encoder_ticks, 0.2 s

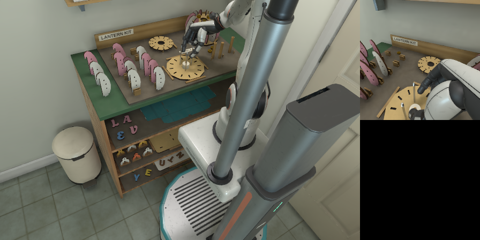R joints 32 19 114 43 60 -83, 572 -91 971, -11 51 -86, 99 10 -7, 24, tips 21 35 176, 21 99 178, 9 61 99, -14 58 86, -31 57 78. Torso joints 533. Base. Camera -336 526 1699, 55 -37 -75, -49 -87 7
2409,2266,3343,2535,2726,1107,24,21,35,176,21,99,178,9,61,99,-14,58,86,-31,57,78,533,0,0,2048

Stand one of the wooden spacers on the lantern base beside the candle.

2409,2218,3319,2470,2778,1168,24,21,34,176,21,98,178,9,61,102,-14,57,92,-31,57,81,533,0,0,2048
